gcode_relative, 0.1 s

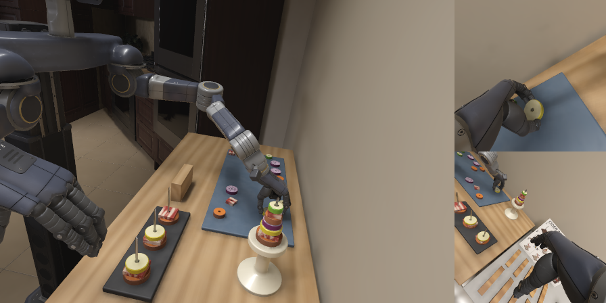R 443 -433 272, -1 1 -100, 88 48 0, 96, tips 15 -12 123, 21 106 124, 4 106 125, -13 107 122, -28 104 102. L 687 93 38, 0 0 -100, -95 -32 0, 41, tips 15 -18 124, 24 -74 126, 7 -74 126, -9 -40 63, -21 -39 57. Base. Camera 717 -625 542, -24 88 -42, 94 32 12

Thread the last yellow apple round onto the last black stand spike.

T2 G91 G1 X-5.6 Y-2.4 Z14.6 A0.0 B0.0 C0.0 S25.8
